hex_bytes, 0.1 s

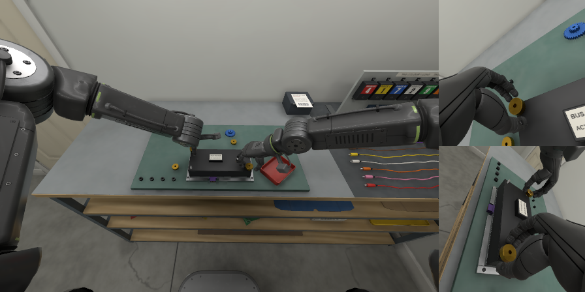R 102 472 321, 2 100 0, -91 2 42, 32, tips 13 17 105, 20 61 105, 5 62 106, -8 34 52, -18 33 48. L -97 471 400, -1 100 -1, 30 -1 -95, 32, tips 12 -17 104, 20 -62 105, 6 -61 105, -8 -34 52, -18 -33 48. Base. Head 0 49. Camera 562, 0 75 66, 100 0 0

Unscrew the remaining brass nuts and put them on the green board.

7F78027FF8027F9A2C99B8008008008008008008008008008008008008008008008058017FA7F4801A1998E80080080080080080080080080080180680C800800800800800800800800
